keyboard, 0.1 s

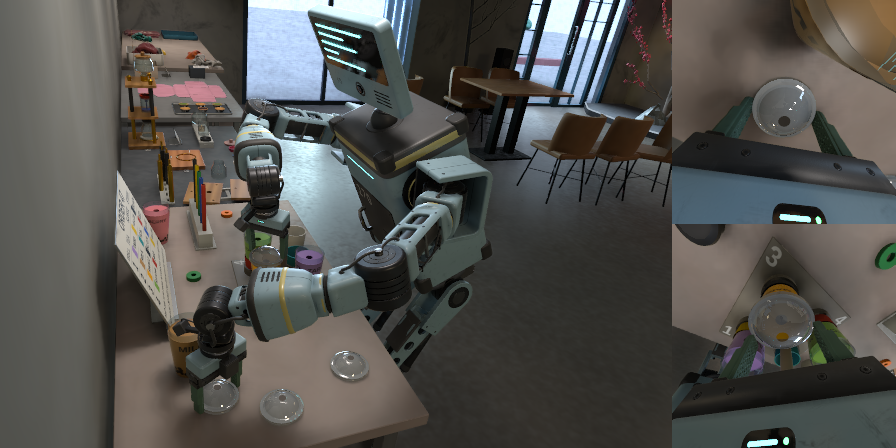R -111 642 1077, 7 98 19, -94 0 33, 78. L -161 770 711, 0 100 1, 61 -1 79, 82. Base. Camera 784, 5 46 89, 99 -10 0

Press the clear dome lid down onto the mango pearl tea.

R> f5 L> x1
